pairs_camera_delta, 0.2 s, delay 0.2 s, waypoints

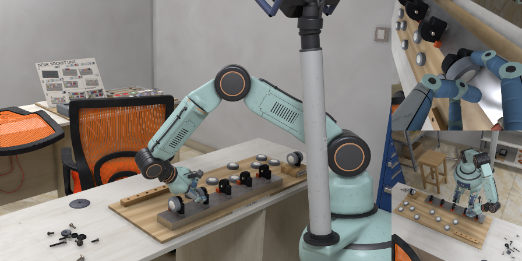R 9 206 1533, 59 43 69, -46 87 -15, 43, tips 0 24 114, 30 13 149, -29 13 150. Base. Camera 748, 2 -95 -30

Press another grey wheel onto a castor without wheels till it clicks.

position x=+7 y=-2 z=+5 rotation rx=+0.6 ry=+0.4 rz=+0.4 grip=-15 thumb thumb_x=+0 thumb_y=+0 thumb_z=+0 index index_x=-15 index_y=-3 index_z=-3 middle middle_x=+14 middle_y=-3 middle_z=-4 | base forward=+1 left=+0 turn_left=+0.0
